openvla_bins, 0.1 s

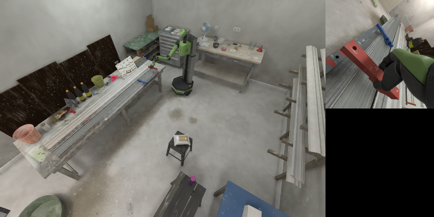R -210 -829 2748, -24 47 85, -52 68 -52, 25, tips 14 26 125, 21 65 126, 4 66 125, -12 66 121. Base. Camera 2388, -4 -64 -76

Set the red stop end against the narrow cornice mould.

130 135 134 126 129 127 27 128 128 128 128 128 128 128 128 128 128 128 128 128 128 128
